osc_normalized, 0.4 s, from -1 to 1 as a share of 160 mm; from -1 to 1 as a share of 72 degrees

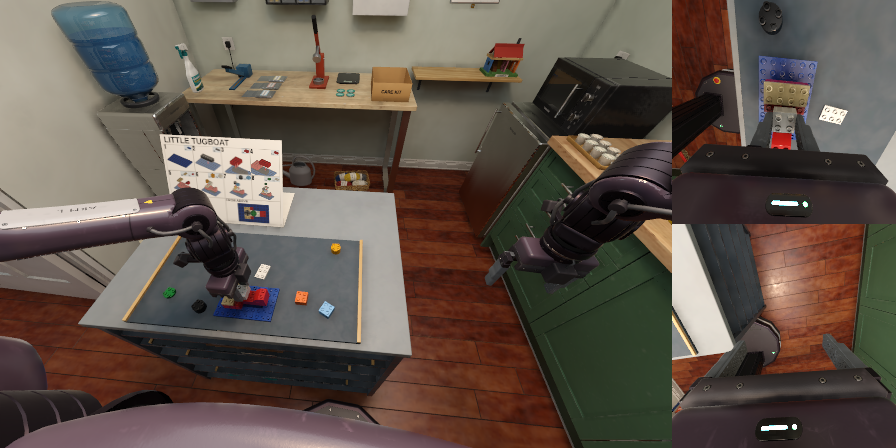R 439 -335 206, 0 0 -100, 0 -100 0, 110. L 381 304 82, 0 0 -100, 100 6 0, 30. Base. Camera 133 12 670, 66 10 -75, 16 -99 0

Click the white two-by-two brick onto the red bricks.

[0.000, 0.000, 0.000, 0.000, 0.000, 0.000, -1.00, -0.009, 0.012, -0.033, 0.000, 0.000, 0.000, 0.99, 0.000, 0.000, 0.000]
